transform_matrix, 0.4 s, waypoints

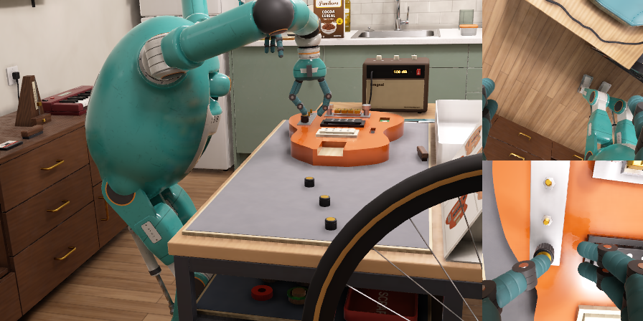R 427 -69 950, 4 0 -100, 100 1 4, 26, tips 0 -21 143, 12 22 147, -12 23 147. L 286 452 1054, 0 0 -100, 34 -94 0, 126, tips 0 75 145, 12 -74 147, -12 -74 147. Base. Camera 468 -1771 1324, -14 95 -29, 99 13 -4
right matrix: -0.012 0.999 0.037 0.427 1.000 0.012 0.002 -0.069 0.001 0.037 -0.999 0.950; gripper: 0.026; thumb: 0.000 -0.021 0.143; index: 0.012 0.022 0.147; middle: -0.012 0.023 0.147
left matrix: 0.939 0.345 0.003 0.286 0.345 -0.939 -0.002 0.452 0.002 0.003 -1.000 1.054; gripper: 0.126; thumb: 0.000 0.075 0.145; index: 0.012 -0.074 0.147; middle: -0.012 -0.074 0.147
base: 0.000 0.000 0.000

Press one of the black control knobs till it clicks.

right matrix: -0.006 0.998 0.056 0.428 1.000 0.007 -0.001 -0.071 -0.002 0.056 -0.998 0.964; gripper: 0.033; thumb: 0.000 -0.027 0.148; index: 0.012 0.023 0.147; middle: -0.012 0.024 0.147
left matrix: 0.939 0.343 0.003 0.289 0.343 -0.939 -0.003 0.452 0.002 0.003 -1.000 1.055
base: 0.000 0.000 0.001
